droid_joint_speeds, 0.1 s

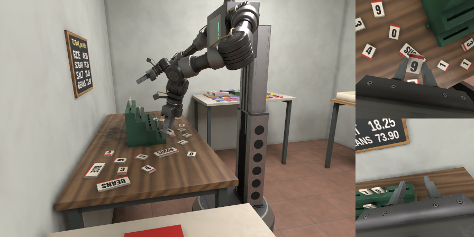R joints 49 40 -85 119 34 -72 -133, 596 -190 300, 88 5 -47, 9 -99 6, 48. L joints 42 58 -67 106 -57 -26 -95, 455 341 123, 24 -20 -95, -58 -82 2, 35. Torso joints 919. Base. Camera 520 1291 419, -11 -96 -25, -99 13 -4

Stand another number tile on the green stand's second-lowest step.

[0.02, -0.01, -0.04, 0.00, 0.06, 0.00, -0.03, 0.73, -0.38, -0.14, 0.26, 0.41, 0.64, -0.33, 1.18, 0.76, 0.000, 0.000, 0.000, 0.00]
